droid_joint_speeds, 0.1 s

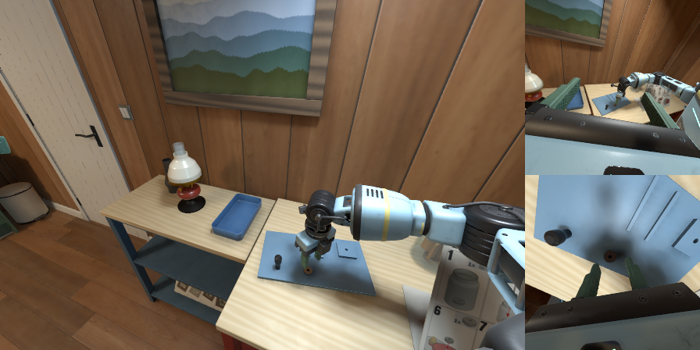R joints 87 50 -91 100 -101 80 36, 461 -275 917, 0 0 -100, 26 -97 0, 44. L joints 58 58 0 130 -72 60 2, 368 202 1364, 45 -88 -14, -89 -46 2, 110. Torso joints 502. Base. Camera 122 -24 1451, 83 -23 -51, -27 -96 0

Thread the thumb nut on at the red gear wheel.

[0.10, -0.04, -0.12, -0.03, 0.04, -0.04, -1.98, 0.60, 0.01, 0.00, 0.01, -0.01, 0.01, 0.00, 0.00, 0.00, -0.002, 0.000, 0.000, 0.00]
